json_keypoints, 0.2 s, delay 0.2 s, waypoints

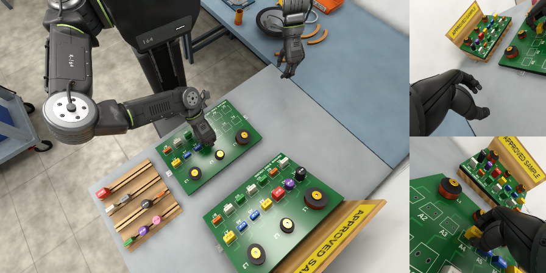R 446 -19 38, 0 0 -100, 99 15 0, 12, tips 13 27 104, 19 51 105, 5 51 105, -8 36 47, -18 35 43. L 382 327 152, 0 -1 -100, -97 25 0, 39, tips 12 -14 105, 20 -65 106, 5 -65 105, -8 -33 56, -18 -32 50. Base. Camera 658 -136 702, -32 15 -94, 48 88 -2
{"right": {"points": [446.1, -19.1, 158.2, 430.0, -21.6, 38.3, 461.5, -17.0, 38.2], "thumb": [12.9, 26.9, 104.2], "index": [19.4, 51.5, 105.4], "middle": [4.7, 51.1, 105.2], "ring": [-8.1, 35.7, 47.1], "little": [-18.2, 34.7, 43.0]}, "left": {"points": [382.3, 327.8, 272.4, 353.6, 334.5, 152.5, 410.3, 319.8, 152.4], "thumb": [12.3, -13.7, 104.8], "index": [20.1, -64.8, 105.6], "middle": [5.4, -65.0, 105.3], "ring": [-8.1, -33.4, 55.6], "little": [-18.0, -32.4, 49.8]}, "base": [0.0, 0.0, 0.000]}

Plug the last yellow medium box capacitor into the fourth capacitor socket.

{"right": {"points": [445.8, -19.0, 149.9, 435.6, -20.5, 30.0, 455.3, -17.5, 29.9], "thumb": [14.9, 45.7, 97.1], "index": [18.1, 41.7, 102.2], "middle": [4.7, 42.2, 100.7], "ring": [-8.2, 35.4, 47.3], "little": [-17.9, 34.7, 42.9]}, "left": {"points": [382.2, 328.1, 272.3, 353.6, 335.4, 152.3, 410.4, 319.8, 152.3], "thumb": [12.7, -12.8, 104.7], "index": [20.2, -65.3, 105.5], "middle": [5.3, -65.7, 104.9], "little": [-17.8, -32.4, 49.9]}, "base": [0.3, 0.0, 0.000]}
